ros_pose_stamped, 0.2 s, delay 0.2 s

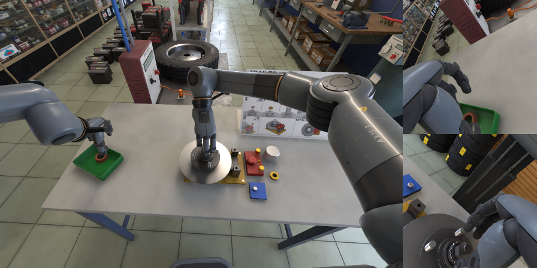R 494 -40 1009, 0 1 -100, -100 -4 0, 41, tips 16 18 123, 26 76 124, 6 75 124, -13 40 66. L 491 304 1037, 1 0 -100, -97 -26 -1, 29, tips 18 -16 108, 27 -78 109, 6 -44 75, -13 -40 66. Head -2 49. Camera 129 -3 1480, 66 -2 -75, -4 -100 0
right_pose: {position: {x: 0.4938, y: -0.0395, z: 1.0094}, orientation: {x: -0.720, y: 0.693, z: 0.003, w: 0.002}}
right_gripper: {position: 0.0415}
right_thumb: {thumb_x: 0.0163, thumb_y: 0.0175, thumb_z: 0.1234}
right_index: {index_x: 0.0262, index_y: 0.0756, index_z: 0.1244}
right_middle: {middle_x: 0.0056, middle_y: 0.0754, middle_z: 0.1245}
right_ring: {ring_x: -0.0131, ring_y: 0.0400, ring_z: 0.0663}
left_pose: {position: {x: 0.4906, y: 0.3037, z: 1.0369}, orientation: {x: -0.793, y: 0.610, z: -0.003, w: 0.004}}
left_gripper: {position: 0.0288}
left_thumb: {thumb_x: 0.0177, thumb_y: -0.0155, thumb_z: 0.1076}
left_index: {index_x: 0.0268, index_y: -0.0779, index_z: 0.1092}
left_middle: {middle_x: 0.0056, middle_y: -0.0438, middle_z: 0.0750}
left_ring: {ring_x: -0.0131, ring_y: -0.0401, ring_z: 0.0662}
head: {pan: -0.037, tilt: 0.851}

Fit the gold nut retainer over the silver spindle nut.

right_pose: {position: {x: 0.4781, y: -0.1062, z: 1.0261}, orientation: {x: -0.908, y: 0.418, z: 0.004, w: 0.005}}
right_gripper: {position: 0.0411}
right_thumb: {thumb_x: 0.0160, thumb_y: 0.0178, thumb_z: 0.1233}
right_index: {index_x: 0.0261, index_y: 0.0758, index_z: 0.1244}
right_middle: {middle_x: 0.0056, middle_y: 0.0753, middle_z: 0.1245}
right_ring: {ring_x: -0.0132, ring_y: 0.0401, ring_z: 0.0660}
left_pose: {position: {x: 0.4899, y: 0.3038, z: 1.0371}, orientation: {x: -0.793, y: 0.610, z: -0.003, w: 0.005}}
left_gripper: {position: 0.0290}
left_thumb: {thumb_x: 0.0175, thumb_y: -0.0149, thumb_z: 0.1080}
left_index: {index_x: 0.0270, index_y: -0.0782, index_z: 0.1092}
left_middle: {middle_x: 0.0056, middle_y: -0.0438, middle_z: 0.0751}
left_ring: {ring_x: -0.0133, ring_y: -0.0401, ring_z: 0.0663}
